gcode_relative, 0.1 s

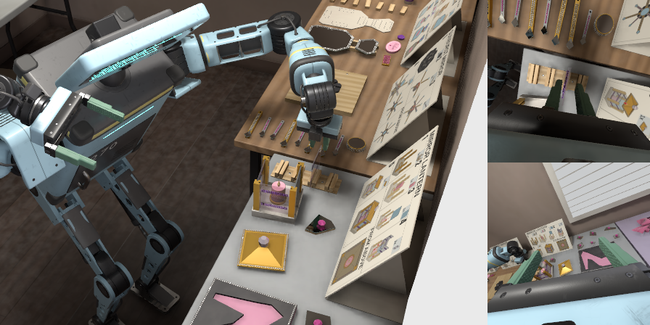R 403 -226 480, 86 40 -32, 36 -92 -17, 110. L 521 367 138, -9 27 -96, 95 31 0, 26. Base. Camera 1144 -700 1196, -47 56 -68, 77 64 0

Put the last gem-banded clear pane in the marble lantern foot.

T2 G91 G1 X-0.3 Y0.1 Z-2.0
